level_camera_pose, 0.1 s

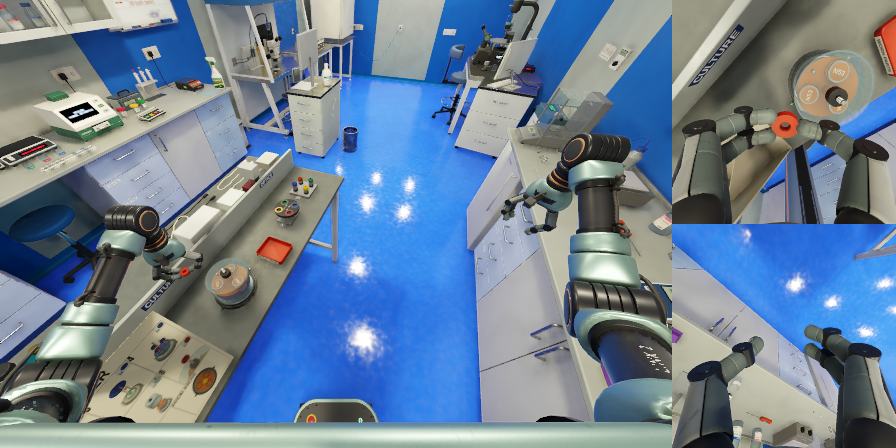R 526 475 431, 2 100 8, -46 -7 88, 45, tips 0 -31 146, 12 30 147, -12 31 147. L -456 605 342, 0 100 0, 90 0 44, 19, tips 0 21 129, 12 -15 130, -12 -15 130. Base. Head 0 48. Camera 808, 0 75 67, 100 0 0
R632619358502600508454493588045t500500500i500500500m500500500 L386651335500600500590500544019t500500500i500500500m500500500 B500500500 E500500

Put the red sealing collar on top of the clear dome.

R632619358502600508454494588045t500501500 L387656334500600500590500544004t500498499i500502499m500502499 E501500
